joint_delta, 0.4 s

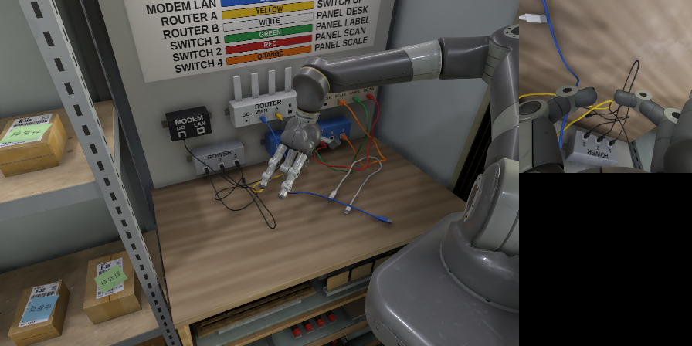R joints 66 76 83 112 -101 83 -91, 575 -51 159, 8 12 -99, -36 93 9, 22, tips 0 -24 158, 30 124 158, 0 21 160, -30 125 157. Torso joints 882. Base. Camera 2 438 711, 68 -44 -59, -56 -82 -4

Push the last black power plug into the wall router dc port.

R356527471405458530695501t500500499i500501499m500500500r500500500 B500500500
